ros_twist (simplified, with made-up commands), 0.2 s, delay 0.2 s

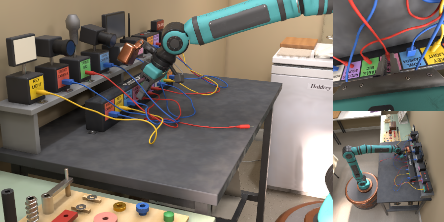R 738 117 58, 52 -2 -86, 5 100 0, 11. Camera 212 1380 463, 31 -89 -32, -94 -33 1

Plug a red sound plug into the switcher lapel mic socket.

twist: {linear: {x: 0.001, y: -0.004, z: 0.000}, angular: {x: 0.00, y: 0.00, z: 0.00}}
gripper: {position: 0.000}
